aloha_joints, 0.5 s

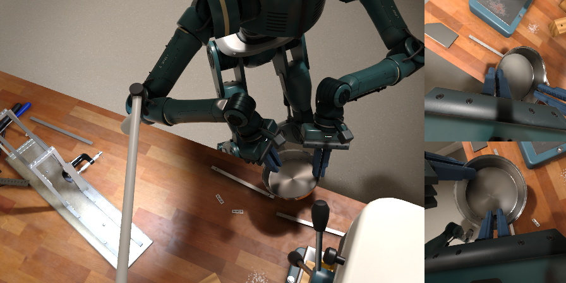R joints 42 54 -30 120 -110 86 10, 467 -216 133, 40 34 -85, 61 -79 -3, 9. L joints 76 2 -73 86 -133 82 57, 525 -123 135, 51 -28 -82, -40 -92 7, 6. Torso joints 330. Camera 854 -521 1058, -48 17 -86, 37 93 -2
[1.320, 0.032, -1.281, 1.510, -2.323, 1.429, 0.987, 0.05, 0.740, 0.945, -0.530, 2.099, -1.912, 1.502, 0.177, 0.08, 0.330]

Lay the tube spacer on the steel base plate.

[1.319, 0.035, -1.278, 1.514, -2.322, 1.428, 0.990, 0.00, 0.536, 1.200, -0.363, 2.141, -1.922, 1.356, 0.328, 0.00, 0.330]
